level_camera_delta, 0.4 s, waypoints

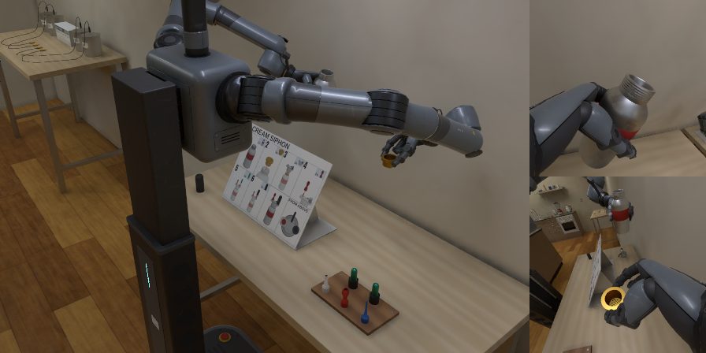R 356 672 1302, -66 72 -22, -22 10 97, 26, tips 17 16 123, 26 72 125, 6 45 63, -14 43 57. L 197 611 1640, 50 59 -64, -80 4 -59, 71, tips 17 2 125, 27 -83 125, 6 -87 125, -16 -87 122. Base. Camera 1010, -1 49 87, 100 1 0

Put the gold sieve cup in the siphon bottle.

R499500500500500500484t502511499i499489498m500500500r500500500 L525512459479522488485t501473502i499521498m500515498r500507500 B500500500
